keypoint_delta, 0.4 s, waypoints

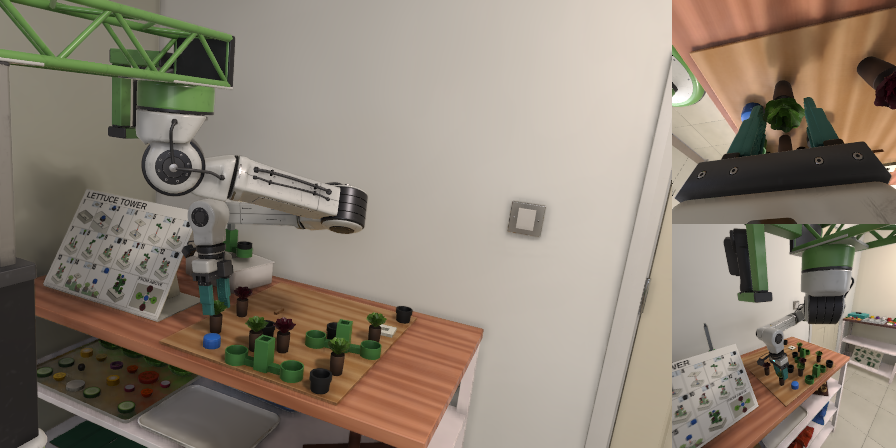R -244 494 1199, 15 99 -8, 43 0 90, 50. Base. Camera 570, 2 21 98, 100 -10 0

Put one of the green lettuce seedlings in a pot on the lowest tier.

R500459506502501504497500496 B500500500
